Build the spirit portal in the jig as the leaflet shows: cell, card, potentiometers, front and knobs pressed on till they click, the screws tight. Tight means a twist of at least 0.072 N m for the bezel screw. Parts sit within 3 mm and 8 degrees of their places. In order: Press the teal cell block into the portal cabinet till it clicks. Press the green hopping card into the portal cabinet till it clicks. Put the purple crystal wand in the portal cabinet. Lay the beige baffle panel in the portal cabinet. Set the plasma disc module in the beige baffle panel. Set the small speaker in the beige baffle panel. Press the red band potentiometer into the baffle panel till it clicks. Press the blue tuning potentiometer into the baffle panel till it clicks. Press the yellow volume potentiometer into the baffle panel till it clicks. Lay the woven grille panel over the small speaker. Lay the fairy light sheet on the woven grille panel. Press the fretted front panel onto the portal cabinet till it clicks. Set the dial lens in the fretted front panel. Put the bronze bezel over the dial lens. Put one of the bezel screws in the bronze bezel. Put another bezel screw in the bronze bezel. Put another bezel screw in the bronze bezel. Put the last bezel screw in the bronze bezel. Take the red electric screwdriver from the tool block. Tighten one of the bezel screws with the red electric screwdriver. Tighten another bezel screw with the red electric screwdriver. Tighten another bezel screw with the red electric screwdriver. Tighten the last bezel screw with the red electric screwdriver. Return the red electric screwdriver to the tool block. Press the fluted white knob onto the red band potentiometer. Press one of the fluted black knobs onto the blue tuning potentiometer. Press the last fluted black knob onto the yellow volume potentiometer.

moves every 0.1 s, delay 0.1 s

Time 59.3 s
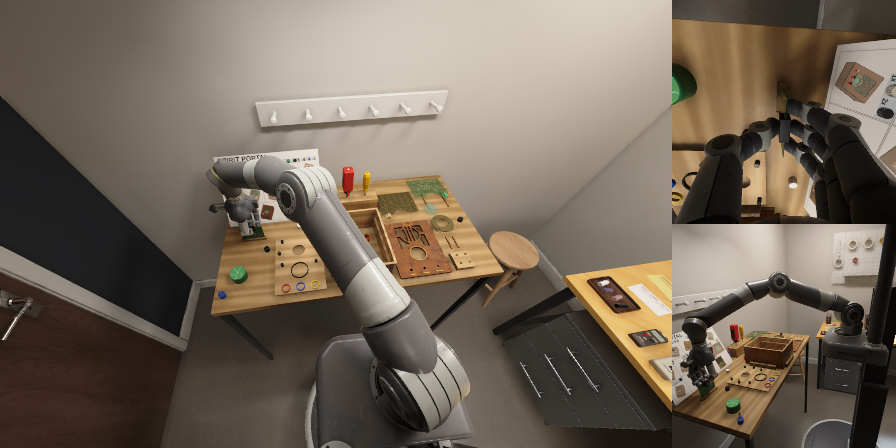C550 R409689396499600503485497599008t500484675i530509677m500515678r470509678e482585336 E495550

hold
Rt500537478
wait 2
R500489500
R501478500e504491499
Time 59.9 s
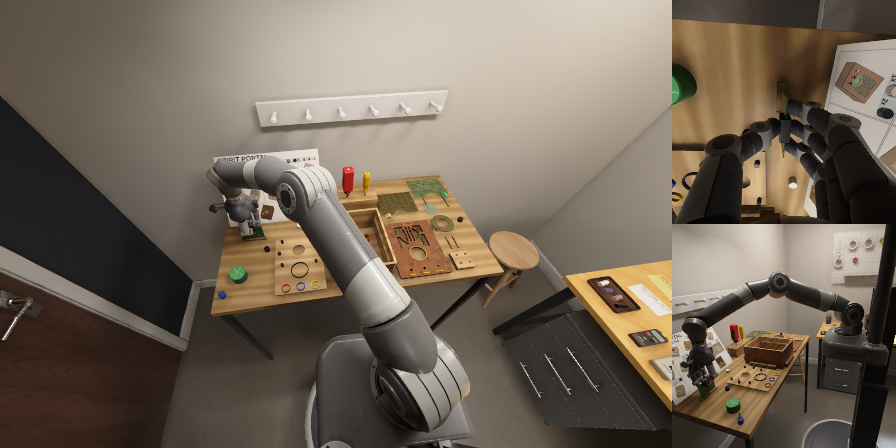C550 R409689396499600503485497599007t500485675i530509677m500515678r470509678e482585336 E495550

R507470499e510483498
R516466498500500499500
R527462496
R537462494500500499500
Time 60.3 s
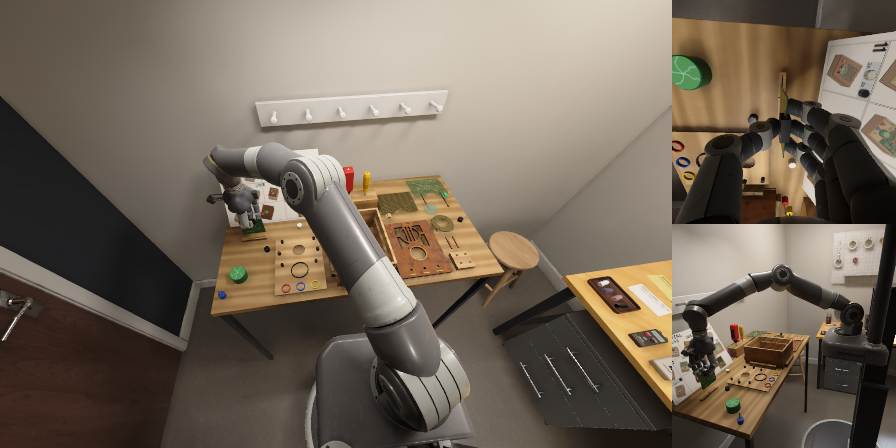C550 R413675396500600504484496599007t500485675i530509677m500515678r470509678e486577335 E495550

R545464493500500498500
R549466493500500498500
R551469493500500498500
R553471492500500498500
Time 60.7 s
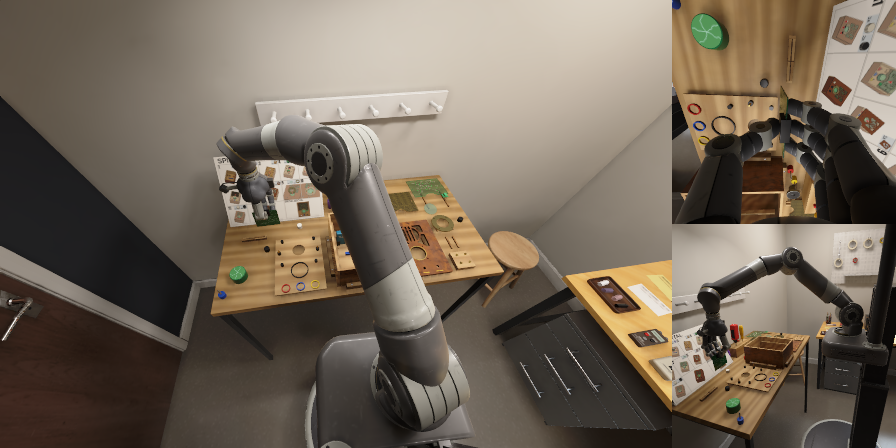C550 R433660393501600505484495599007t500485675i530509677m500515678r470509678e500559329 E495550

R555474492500500498500
R555477492500500498500e532473479
R556481493500500497500
R558485493
